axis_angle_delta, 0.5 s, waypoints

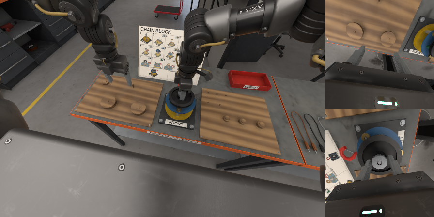R 483 -11 147, 0 0 -100, -100 -10 0, 49. L 441 270 214, 0 0 -100, -3 -100 0, 80. Base. Camera 117 13 588, 51 10 -86, 19 -98 0

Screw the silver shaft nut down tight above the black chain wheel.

right position: 0.0 0.0 0.0; rotation: 0.00 0.00 1.00 63.6
left position: 0.0 0.0 0.0; rotation: -0.95 0.11 0.30 0.1
base: 0.0 0.0 0.0
